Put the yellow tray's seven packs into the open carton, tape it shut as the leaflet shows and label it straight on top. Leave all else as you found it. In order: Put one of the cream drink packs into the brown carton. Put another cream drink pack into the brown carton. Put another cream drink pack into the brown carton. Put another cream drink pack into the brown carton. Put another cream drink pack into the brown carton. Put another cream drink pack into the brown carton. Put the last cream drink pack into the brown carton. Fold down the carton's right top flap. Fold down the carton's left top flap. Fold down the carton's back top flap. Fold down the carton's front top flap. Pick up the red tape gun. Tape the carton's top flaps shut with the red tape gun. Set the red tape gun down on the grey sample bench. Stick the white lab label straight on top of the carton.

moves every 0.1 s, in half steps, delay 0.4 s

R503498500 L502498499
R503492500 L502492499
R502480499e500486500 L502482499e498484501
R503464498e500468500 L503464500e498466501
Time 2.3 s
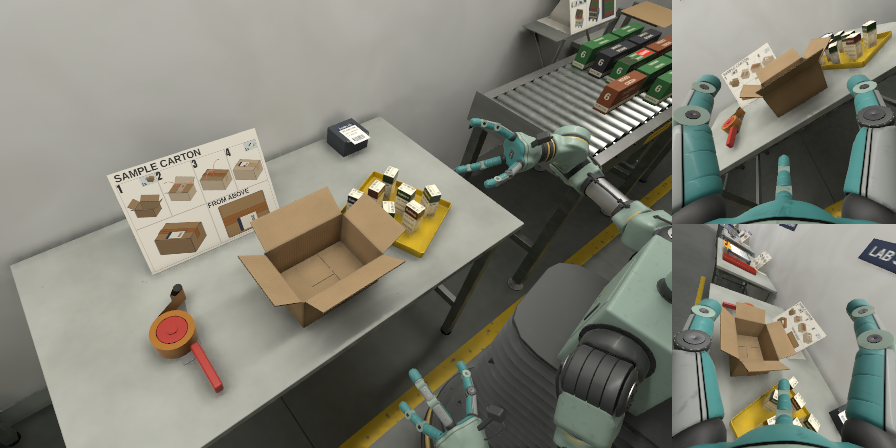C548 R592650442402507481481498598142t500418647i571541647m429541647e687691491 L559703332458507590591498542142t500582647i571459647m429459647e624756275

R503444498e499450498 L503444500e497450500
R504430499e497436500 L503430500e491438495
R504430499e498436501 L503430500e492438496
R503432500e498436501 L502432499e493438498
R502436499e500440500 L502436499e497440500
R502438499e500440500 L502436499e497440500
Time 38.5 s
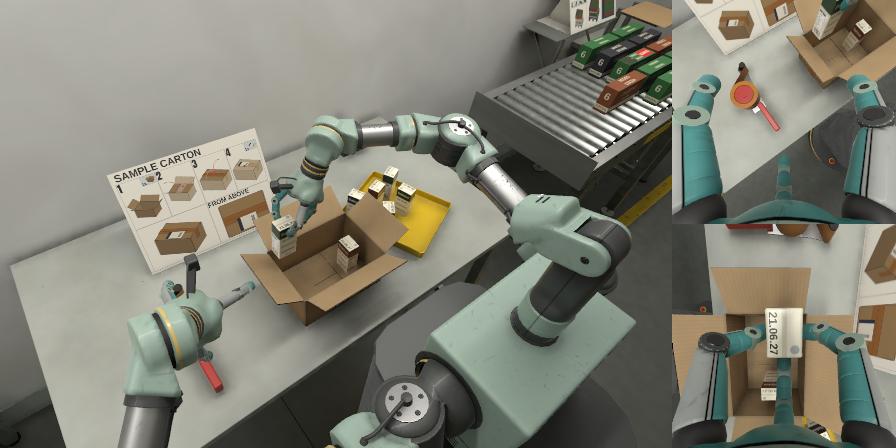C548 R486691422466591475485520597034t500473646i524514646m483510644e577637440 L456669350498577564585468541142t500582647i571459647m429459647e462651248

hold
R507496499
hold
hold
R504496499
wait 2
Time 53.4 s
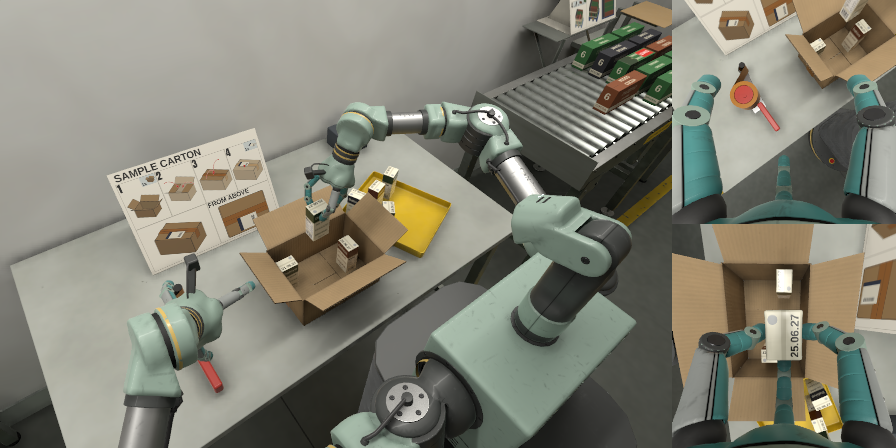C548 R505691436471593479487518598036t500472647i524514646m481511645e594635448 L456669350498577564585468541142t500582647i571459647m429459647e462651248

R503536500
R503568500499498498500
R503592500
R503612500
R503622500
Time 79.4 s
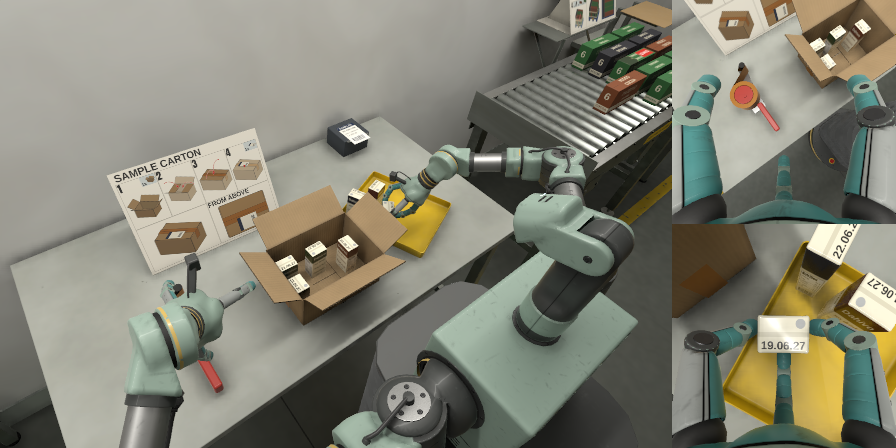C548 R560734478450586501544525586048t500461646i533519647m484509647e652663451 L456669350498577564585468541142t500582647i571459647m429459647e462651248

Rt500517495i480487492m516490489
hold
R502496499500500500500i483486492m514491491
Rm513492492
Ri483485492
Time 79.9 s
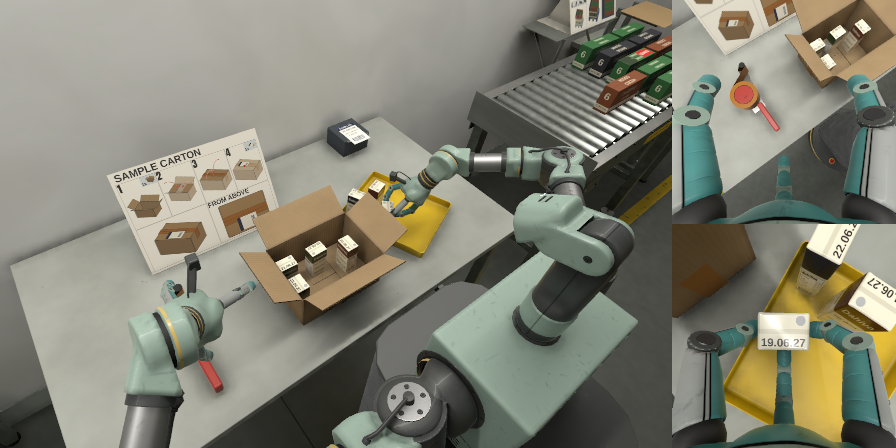C548 R560734478450586501544525586040t500463647i529519646m488507645e652663451 L456669350498577564585468541142t500582647i571459647m429459647e462651248

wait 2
R502482499
R502462499t500517494i484484492m512492492
R502428499
R502400499i484483492m509493494
R500372497
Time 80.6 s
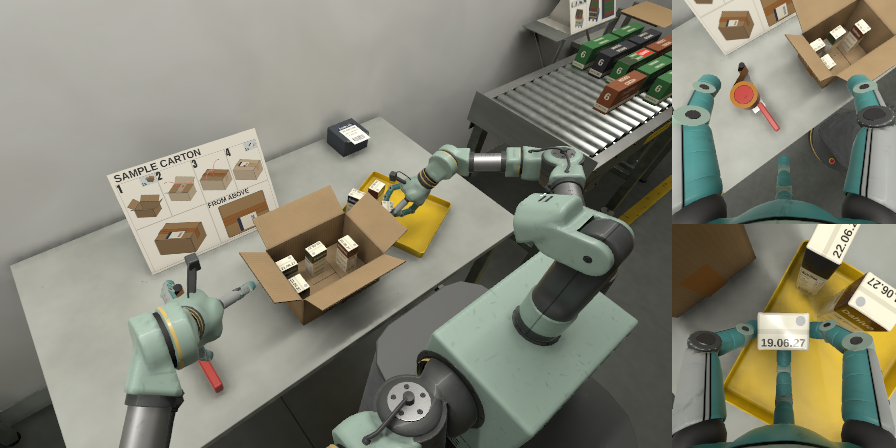C548 R560734478450587500544525586040t500463647i529519646m489506644e652662451 L456669350498577564585468541142t500582647i571459647m429459647e462651248

R500356497e506436498
R503344498500498500500i485482492m508494495e505428496
R502340496500494500500
R495342486499490498500
R480350475500486497500
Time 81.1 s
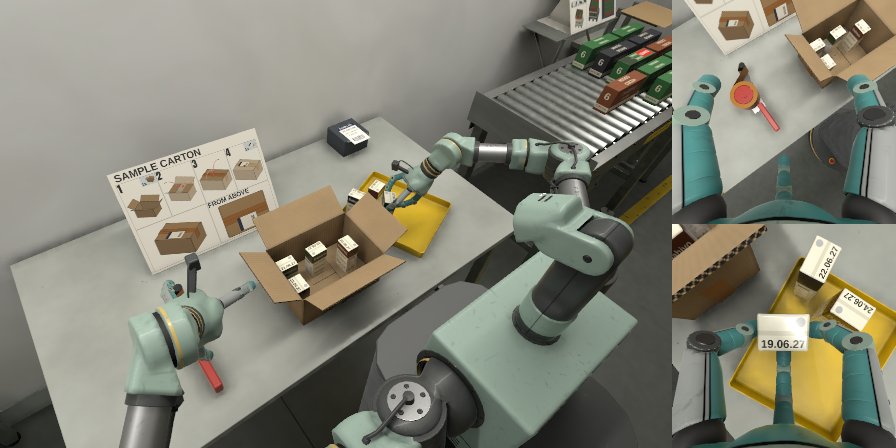C548 R560716478450586501544525586039t500463646i529518646m490505644e654655451 L456669350498577564585468541142t500582647i571459647m429459647e462651247

R457374447500478497500
R434402422502472496500t500516495i485481492m507495497
R416436401502468496500
R406462388502466496500
R401482382502466496500
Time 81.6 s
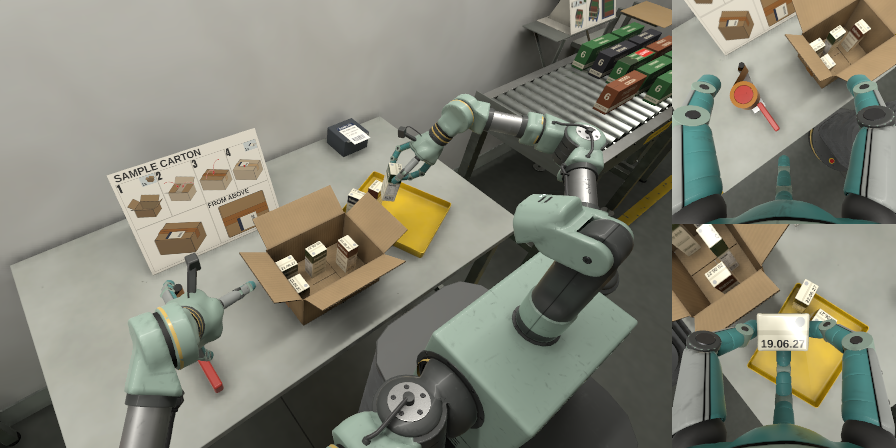C548 R557688475451587498539524589039t500463646i530518646m490505644e652642450 L456669350498577564585468541142t500582647i571459647m429459647e462651248

R400492380500466497500m505496497e396476510
R400496380500466497500
R400496380500466497500
R400498380500466497500t500517494i485481491m504496497
R400502380502468496500
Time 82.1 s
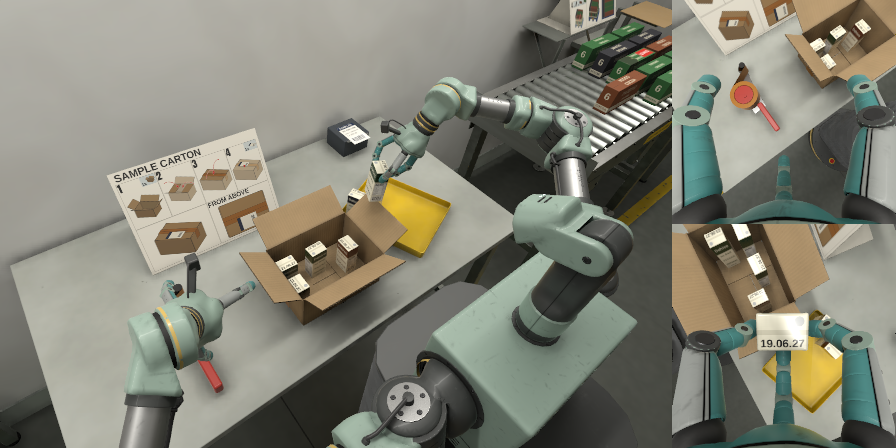C548 R542680457455588490521522595039t500463646i530517646m491505644e636635453 L456669350498577564585468541142t500582647i571459647m429459647e462651248

R401512382502468496500
R405524387500472497500m503497498
R415538396500476497500
R429546411500480500500
R447544432500486500500
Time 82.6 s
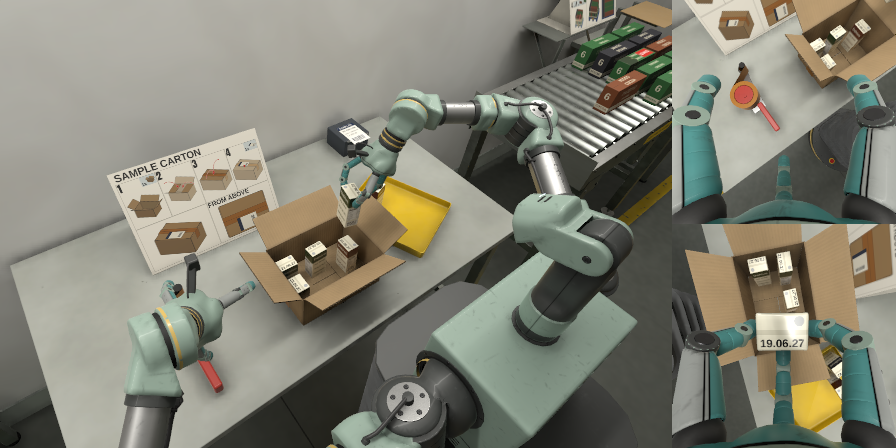C548 R522680435461590481501521598039t500462646i530516646m491504644e613632452 L456669350498577564585468541142t500582647i571459647m429459647e462651248

R462536451m502497499
R480524470500496500500
hold
hold
hold
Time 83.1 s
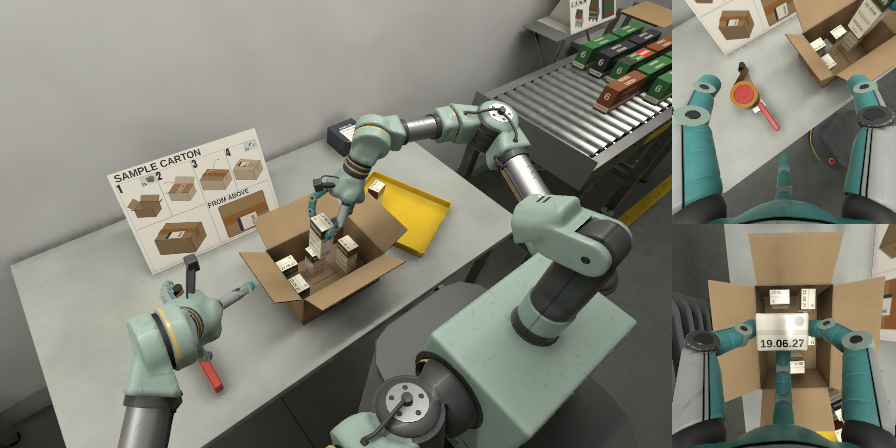C548 R507688417466591476487521597039t500462646i530516646m490504644e595635449 L455669350498577564585468541142t500582647i571459647m429459647e462651248

hold
hold
hold
R504496499
R506496501
hold
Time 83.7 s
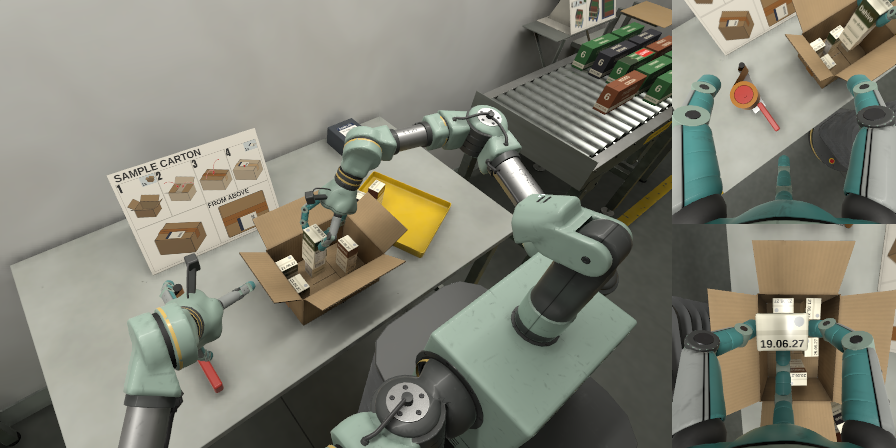C548 R505691414466591475486521597039t500462646i530516646m490504644e593636448 L456669350498577564585468541142t500582647i571459647m429459647e462651248

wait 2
R504496499
hold
Ri484482491
R504506499
R504522499
R503550500
R503578500
R501602502
R502618499
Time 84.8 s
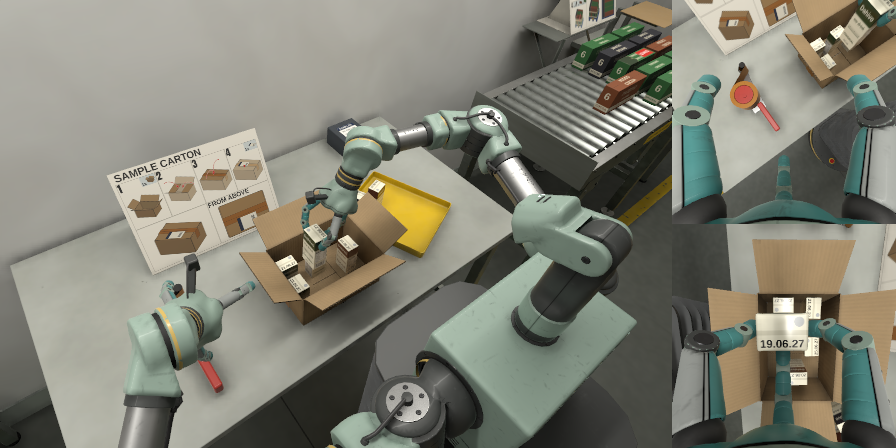C548 R505691414466591475486521597039t500462646i530516646m490504644e593637448 L456669350498577564585468541142t500582647i571459647m429459647e462651248

R502622499
R502620499
R503608500
R504592499
R504572499
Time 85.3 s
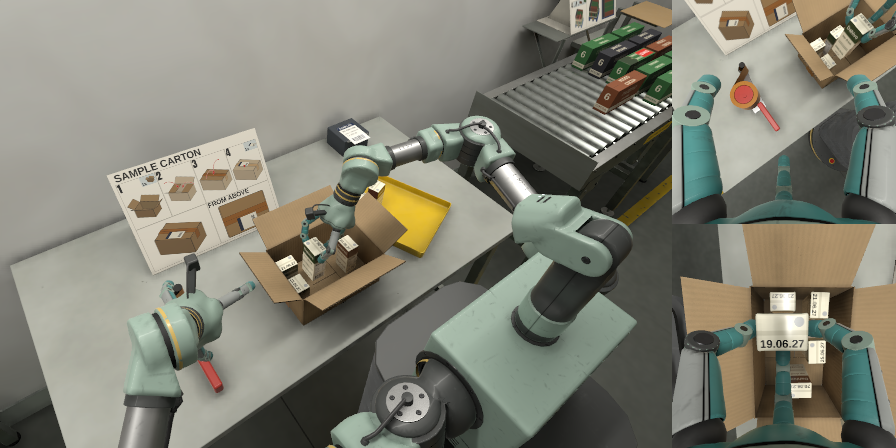C548 R505708415466591475486521597039t500462646i530516646m490504644e592648449 L456669350498577564585468541142t500582647i571459647m429459647e462651248

R503556498
R502540499t500509497i491491496m501498499
R503524498t500499500i499500500m501500500
Rt500499500i501501500m499501500
Rt500498500i503501500m498502500
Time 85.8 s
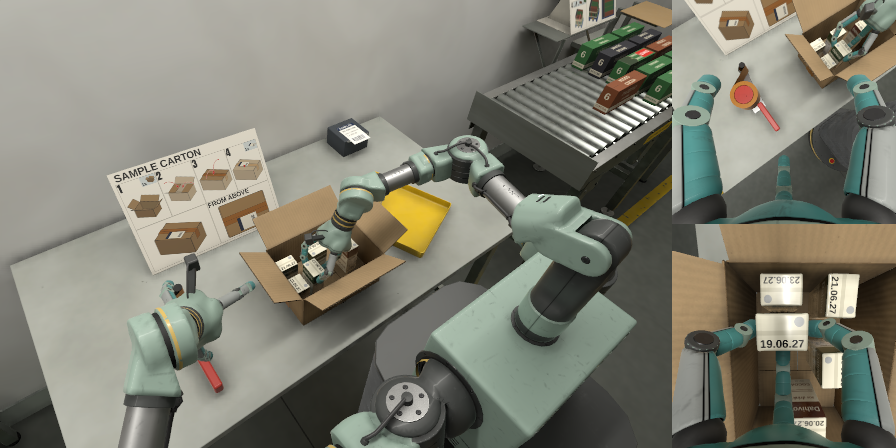C548 R505727415466591475486521597039t500462646i530516646m490504644e591659449 L456669350498577564585468541142t500582647i571459647m429459647e462651248

Rt500497500i504501500m496502500
R503498500t500492500i507503500m488507501
Rt500492500m481512502
R503498500t500496500i502502500m479513502
Rt500502500m484510501
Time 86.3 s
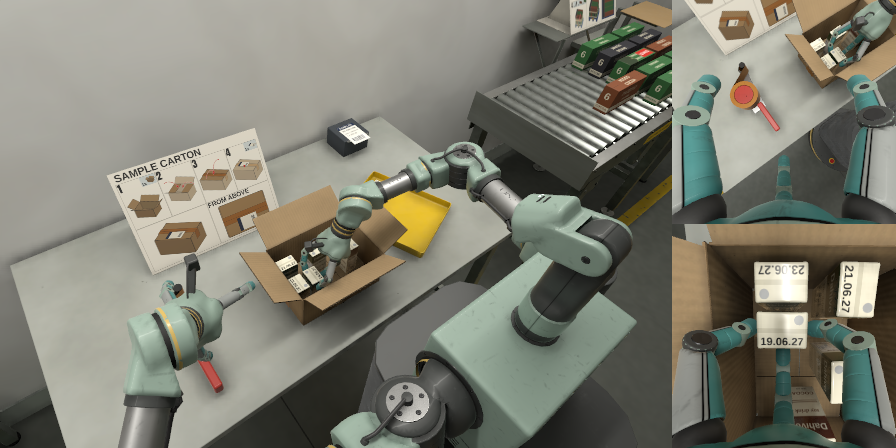C548 R505732415466591475486521597044t500459646i532518646m489505644e591662449 L456669350498577564585468541142t500582647i571459647m429459647e462651248

Rt500505500
Rt500505500m496503500
hold
hold
R503482500
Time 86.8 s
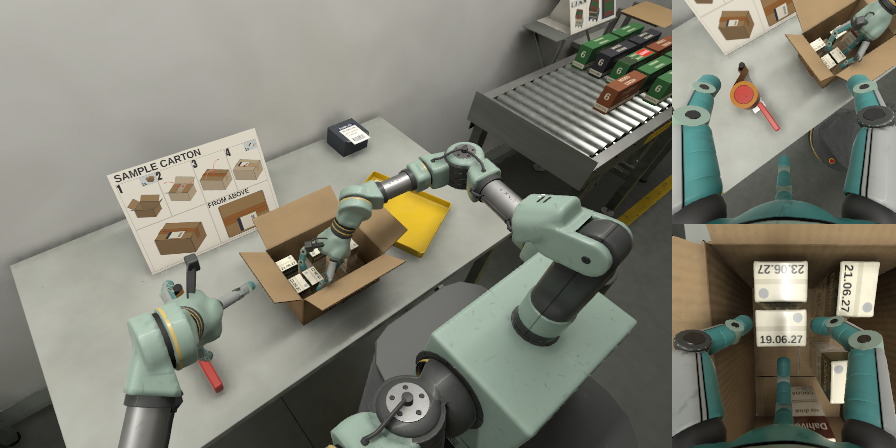C548 R505732415466591475486521597068t500454646i537521646m467519646e591662449 L456669350498577564585468541142t500582647i571459647m429459647e462651248

R503462500
R503432500498498501500
R503406500
R503380500
R505362504500502500500
R515358519502508499500
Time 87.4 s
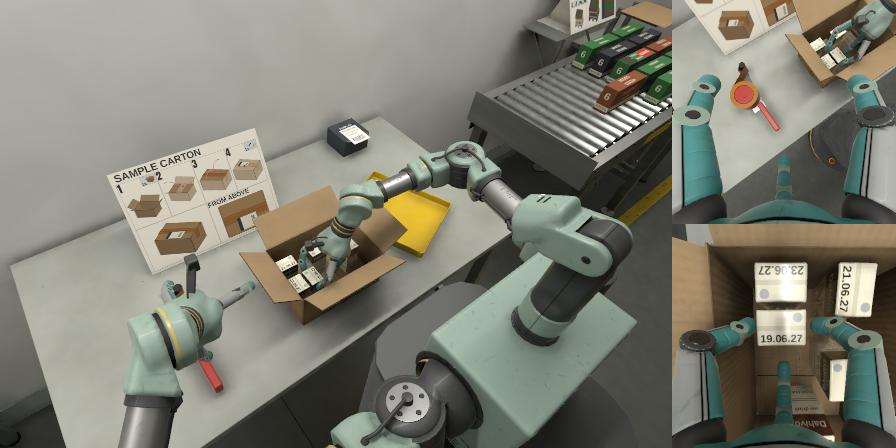C548 R505729415466591475486521597068t500458646i536521646m464521646e591659449 L456669350498577564585468541142t500582647i571459647m429459647e462651248

R526368540500518497500t500504500i497498500m502499500
R536396566500530497500i495497499m505497499
R543428585499538496500t500502500i498499500m502499500
R549458599499544496500t500504500i494497499m506496499
R551478605501546494500t500500501i501500501m499500501
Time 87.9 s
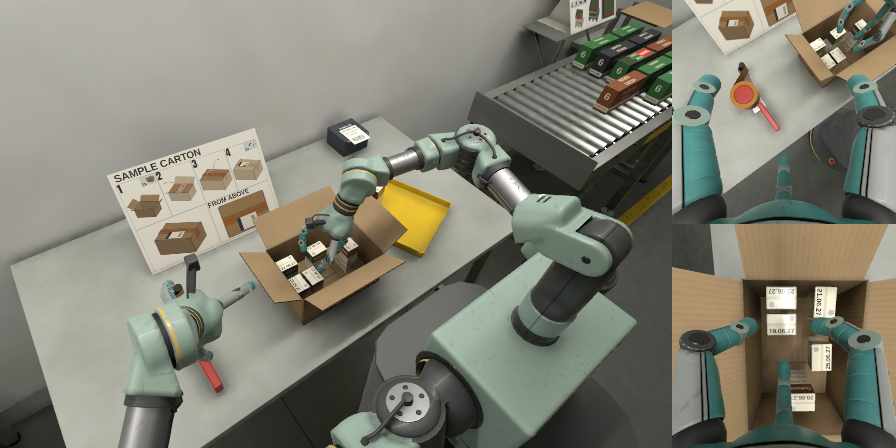C548 R505707416465591476487521597068t500458646i536521646m464521646e594644450 L456669350498577564585468541142t500582647i571459647m429459647e462651248

R551490605501546494500
R552494604501546494500
R552496604501546494500i501501500m499501500e548488506
R554498605501546494500
R552498606501546494500
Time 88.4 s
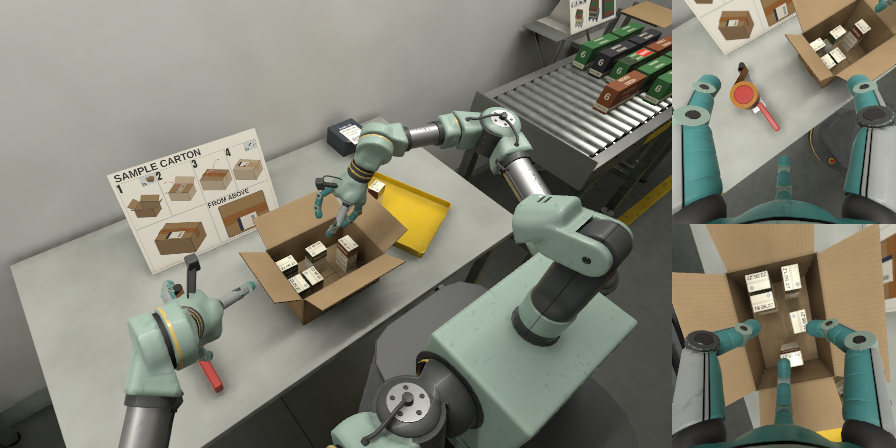C548 R513695433463592485513521597058t500462647i532518646m468518646e606638452 L456669350498577564585468541142t500582647i571459647m429459647e462651248

R551498605501546494500
R551496605501548494500
R551498605501548494500
R551500605501548494500
R551506605501546494500
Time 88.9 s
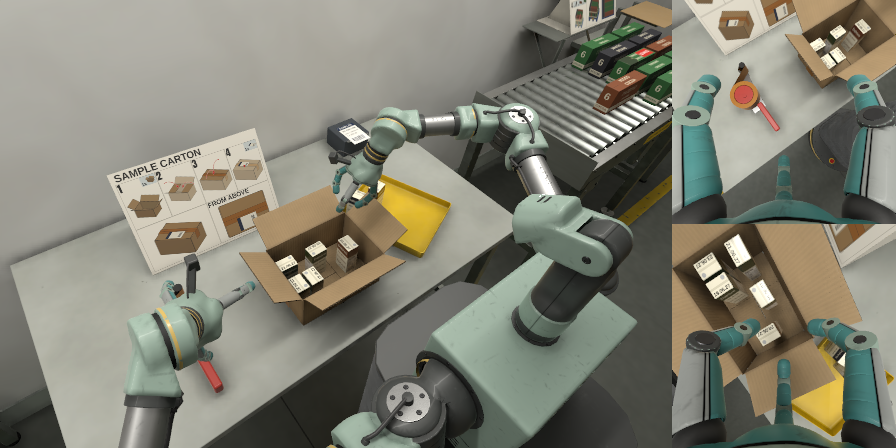C548 R522695454463593496542520589061t500461647i533519647m467519647e615637453 L456669350498577564585468541142t500582647i571459647m429459647e462651248

R551522605501546494500
R549544599502544496500
R541568582502536496500
R531582560502526496500
R520578535502516499500
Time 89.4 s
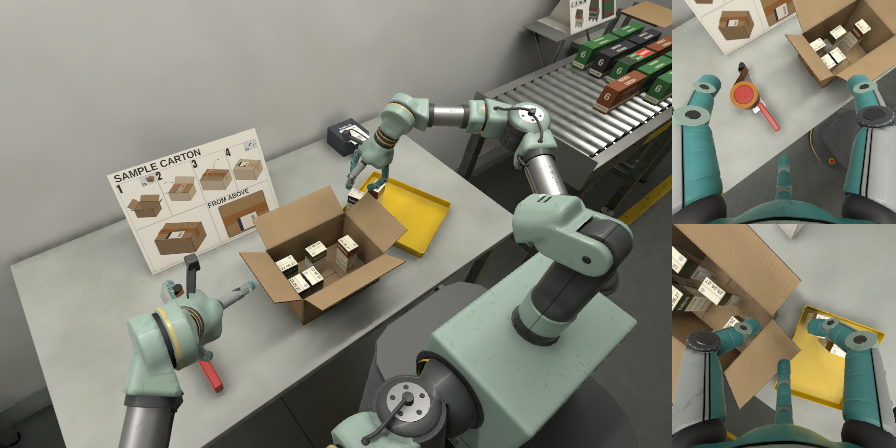C548 R531696474467594507567518572061t500461647i533519647m467519647e620637454 L456669350498577564585468541142t500582647i571459647m429459647e462651248

R511564517
R506540505
hold
hold
hold
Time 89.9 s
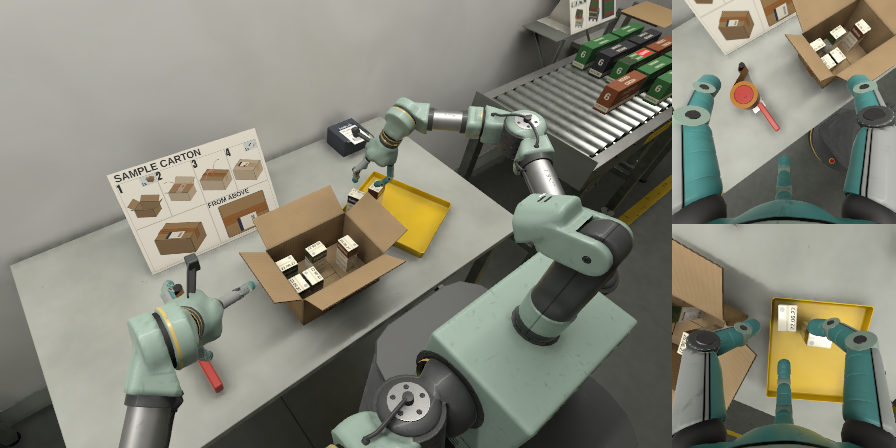C548 R538709487472595513581516557061t500461647i534519647m467519647e620644455 L456669350498577564585468541142t500582647i571459647m429459647e462651248

hold
R502514499
R502532499
R503558498
R504576499500500497500
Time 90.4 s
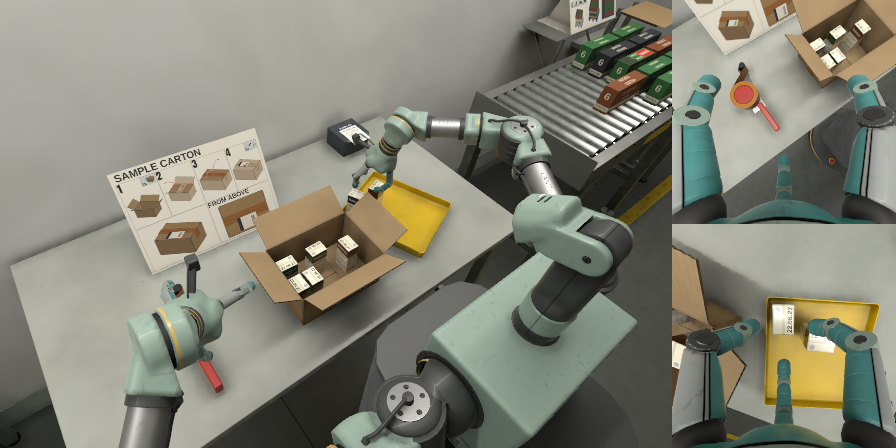C548 R538713488472595514581516556061t500461647i534519647m467519647e620646455 L456669350498577564585468541142t500582647i571459647m429459647e462651247

R506580498
R504574499t500502499
R503560498t500506499i494497499m506497499
R503548498t500503500i498499500m502499500
R503530498t500505499i493496499m507496499
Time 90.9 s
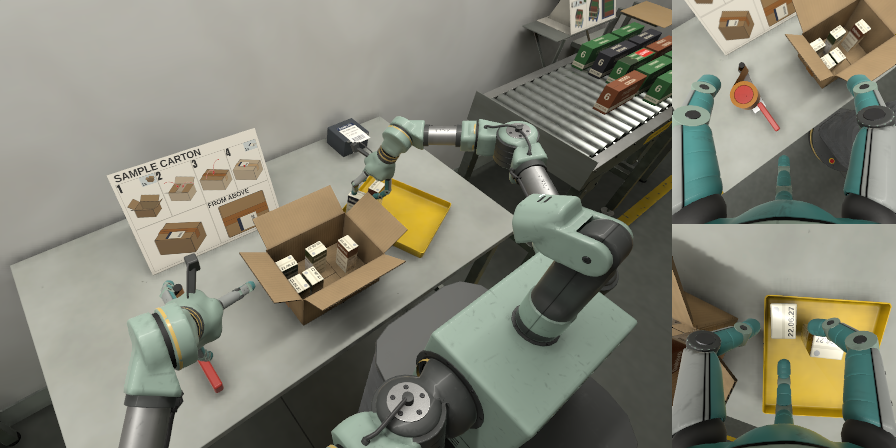C548 R538723488473595514581515556061t500461647i534519647m467519647e619651455 L456669350498577564585468541142t500582647i571459647m429459647e462651248

Rt500499500i501500500m499500500
hold
Rt500503501i498498501m502499501
hold
Rt500505500i496498500
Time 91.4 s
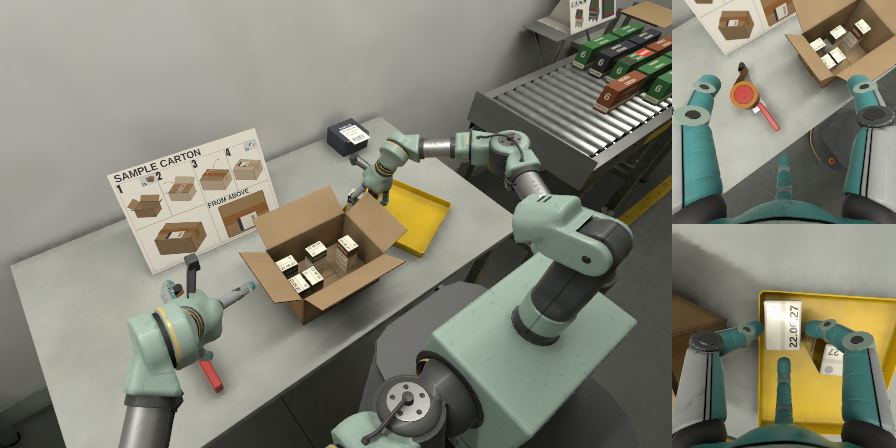C548 R538732488473595514582515556051t500466646i529517646m472516646e618657455 L456669350498577564585468541142t500582647i571459647m429459647e462651248

Rt500506500i495498500m505497500
Rt500501500i495497500m505497500
Rm505497500
Ri500500499m505497500
Rm505497499
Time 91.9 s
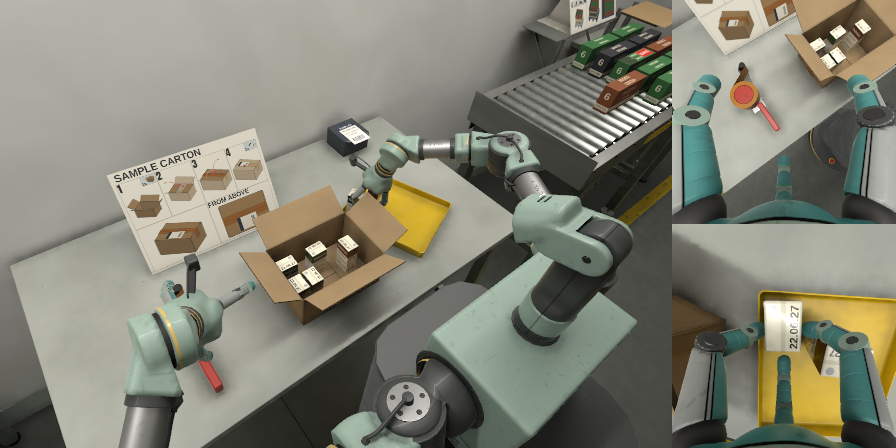C548 R538732488473595514582515556045t500470647i527515647m474515647e618657455 L456669350498577564585468541142t500582647i571459647m429459647e462651247

Rm505497499
Rm505497500
hold
Ri501500500m504498500
Rm504497500
